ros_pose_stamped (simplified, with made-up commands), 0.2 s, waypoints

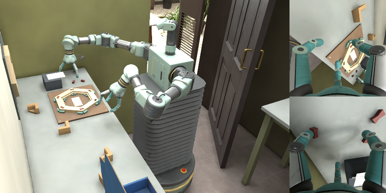R 551 -501 32, 6 8 -99, 59 80 10, 133, tips 0 -75 147, 65 37 147, -65 37 147. L 487 96 120, 57 -15 -81, 82 5 57, 83, tips 0 49 146, 43 -25 146, -43 -25 147. Base. Camera 900 1310 1013, -40 -74 -55, -89 45 5
right_pose: {position: {x: 0.5515, y: -0.5007, z: 0.0319}, orientation: {x: 0.314, y: 0.948, z: 0.049, w: 0.015}}
right_gripper: {position: 0.1335}
right_thumb: {thumb_x: 0.0000, thumb_y: -0.0747, thumb_z: 0.1470}
right_index: {index_x: 0.0646, index_y: 0.0373, index_z: 0.1469}
right_middle: {middle_x: -0.0648, middle_y: 0.0374, middle_z: 0.1469}
left_pose: {position: {x: 0.4867, y: 0.0957, z: 0.1197}, orientation: {x: 0.670, y: 0.674, z: 0.155, w: 0.270}}
left_gripper: {position: 0.0828}
left_thumb: {thumb_x: 0.0000, thumb_y: 0.0492, thumb_z: 0.1464}
left_index: {index_x: 0.0429, index_y: -0.0245, index_z: 0.1465}
left_middle: {middle_x: -0.0429, middle_y: -0.0249, middle_z: 0.1466}
base: {forward: 0.0000, left: 0.0000, turn_left: 0.000}

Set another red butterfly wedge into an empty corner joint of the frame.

right_pose: {position: {x: 0.5506, y: -0.5048, z: 0.0311}, orientation: {x: 0.314, y: 0.948, z: 0.051, w: 0.016}}
right_gripper: {position: 0.1340}
right_thumb: {thumb_x: 0.0000, thumb_y: -0.0738, thumb_z: 0.1474}
right_index: {index_x: 0.0654, index_y: 0.0373, index_z: 0.1468}
right_middle: {middle_x: -0.0652, middle_y: 0.0376, middle_z: 0.1468}
left_gripper: {position: 0.0823}
left_thumb: {thumb_x: 0.0000, thumb_y: 0.0496, thumb_z: 0.1460}
left_index: {index_x: 0.0430, index_y: -0.0246, index_z: 0.1465}
left_middle: {middle_x: -0.0427, middle_y: -0.0247, middle_z: 0.1466}
